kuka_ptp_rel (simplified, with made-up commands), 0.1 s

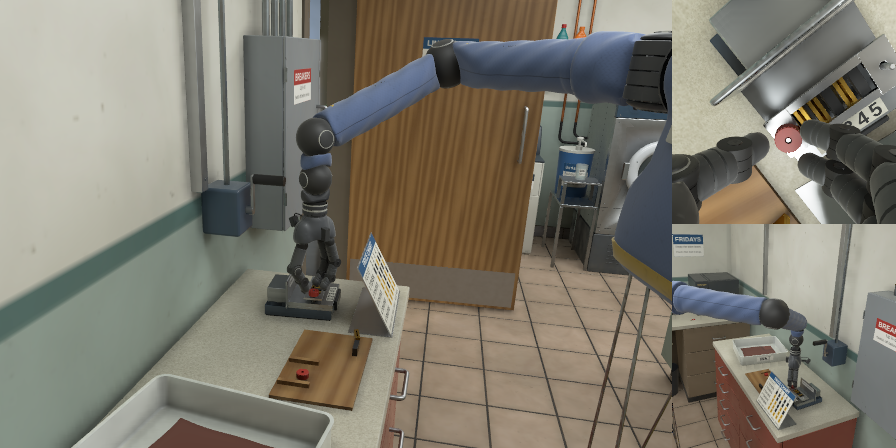R joints 93 62 -115 100 -67 -3 -93, 702 -502 99, 1 0 -100, -76 -65 -1, 24, tips 0 -24 177, 15 23 178, -15 23 178. Torso joints 905. Camera 676 745 650, -2 -95 -30, -100 1 3

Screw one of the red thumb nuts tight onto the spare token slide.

PTP_REL {A1 1.18, A2 -0.36, A3 -2.10, A4 0.06, A5 1.21, A6 0.35, A7 -10.44}
GRIP(24.1)
SET_torso({t1 2.2})
